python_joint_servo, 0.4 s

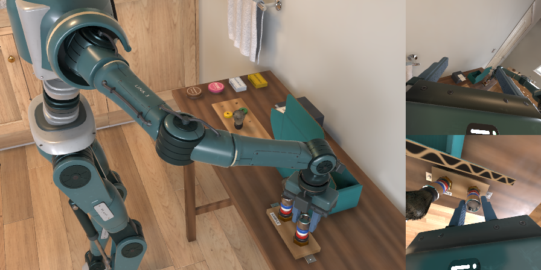R joints 55 70 -68 60 -94 76 -40, 435 -587 86, -1 2 -100, 48 -88 -2, 35. L joints -1 75 33 136 -70 37 8, 388 209 520, 65 -76 -7, -73 -64 23, 110. Torso joints 482. Base. Camera -71 -1198 962, 29 72 -63, 93 -38 -1
right.servo_j([0.968, 1.219, -1.185, 1.048, -1.637, 1.322, -0.704])
right.gripper.move(0.035)
left.servo_j([-0.013, 1.307, 0.582, 2.380, -1.225, 0.652, 0.145])
left.gripper.move(0.110)
torso.move(0.482)
base.move(0.000, 0.000, 0.000)

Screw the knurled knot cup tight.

right.servo_j([0.955, 1.217, -1.164, 1.046, -1.643, 1.327, 0.067])
right.gripper.move(0.000)
